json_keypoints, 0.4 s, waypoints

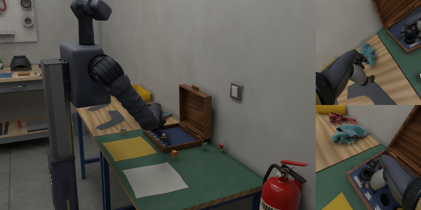R 503 177 871, -16 32 -93, 89 45 1, 28, tips 15 18 125, 15 76 126, 6 45 63, -10 43 56, -22 42 51. L 410 401 1007, 0 0 -100, -100 0 0, 26, tips 15 -19 124, 15 -75 125, 6 -44 74, -10 -40 66, -21 -39 60. Camera -332 -1385 1607, 46 83 -31, 88 -48 1
{"right": {"points": [522.1, 138.3, 983.3, 481.9, 166.5, 871.2, 524.8, 187.9, 871.5], "thumb": [15.2, 17.5, 124.5], "index": [15.2, 75.8, 125.6], "middle": [6.3, 45.1, 62.5], "ring": [-10.0, 43.3, 55.8], "little": [-21.9, 41.7, 50.8]}, "left": {"points": [410.7, 401.1, 1126.6, 387.7, 400.6, 1006.7, 433.3, 400.5, 1006.6], "thumb": [14.7, -18.9, 124.0], "index": [15.3, -75.4, 125.1], "middle": [6.4, -43.6, 74.4], "ring": [-9.7, -40.2, 66.5], "little": [-21.4, -38.9, 60.0]}}

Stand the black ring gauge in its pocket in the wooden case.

{"right": {"points": [521.8, 138.0, 984.4, 477.6, 164.2, 872.2, 528.7, 189.7, 872.6], "thumb": [15.0, 9.7, 124.5], "index": [15.1, 83.3, 125.6], "middle": [6.3, 44.1, 65.5], "ring": [-10.0, 42.3, 57.8], "little": [-21.4, 41.5, 51.3]}, "left": {"points": [410.3, 400.9, 1126.9, 387.5, 400.5, 1006.9, 432.9, 400.3, 1006.8], "thumb": [14.8, -19.5, 124.0], "index": [15.1, -76.0, 125.1], "middle": [6.3, -43.9, 73.6], "ring": [-10.1, -40.2, 65.8], "little": [-21.4, -39.3, 59.8]}}
